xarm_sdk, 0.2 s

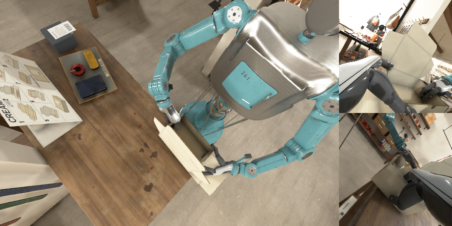R 463 -123 26, 18 18 -97, 2 98 19, 4, tips 15 39 122, 21 58 123, 4 59 123. L 463 89 70, 4 -98 -17, -99 -2 -17, 96, tips 19 22 117, 21 -116 120, 4 -116 120. Base. Camera 722 -53 822, -35 -14 -93, -71 69 16
right.set_servo_cartesian([463.1, -123.4, 26.2, 168.8, 9.8, 176.9])
right.set_gripper_position(37)
right.move_thumb(15.3, 39.3, 121.6)
right.move_index(20.9, 58.2, 123.4)
right.move_middle(3.9, 58.9, 123.2)
left.set_servo_cartesian([462.9, 89.2, 70.1, -136.1, -76.2, -132.1])
left.set_gripper_position(850)
left.move_thumb(19.3, 22.0, 117.4)
left.move_index(20.7, -115.9, 119.7)
left.move_middle(4.1, -115.6, 119.7)
base.move(0.0, 0.0, 0.0)

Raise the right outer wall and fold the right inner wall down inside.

right.set_servo_cartesian([463.1, -122.1, 23.0, 172.2, 10.1, 177.0])
right.set_gripper_position(0)
right.move_thumb(18.3, 59.3, 112.6)
right.move_index(20.0, 42.1, 116.4)
right.move_middle(4.9, 50.9, 120.2)
left.set_servo_cartesian([462.4, 88.1, 67.6, -138.3, -76.7, -129.9])
left.move_thumb(19.5, 21.7, 117.5)
left.move_index(20.9, -118.1, 117.1)
left.move_middle(1.1, -113.4, 121.4)
base.move(0.1, 0.0, 0.0)
